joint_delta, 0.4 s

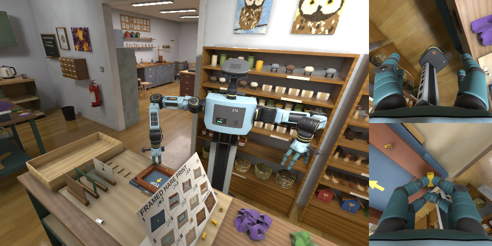R joints 51 92 -75 117 -99 72 -2, 338 -409 55, -7 -1 -100, -88 -47 7, 0, tips 18 -8 130, 19 9 131, -19 5 130, -19 -4 130. L joints 96 99 -82 132 -81 101 -14, 317 370 239, 0 0 -100, 67 -74 0, 112, tips 19 66 131, 19 -66 131, -19 -66 131, -19 66 131. Torso joints 747. Base. Camera 1188 1 787, -87 -24 -42, -28 96 4

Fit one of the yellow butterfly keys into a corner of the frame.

R499499500498505500496499t500499500i500499500m500501500r500501500 L501498501499501502501500
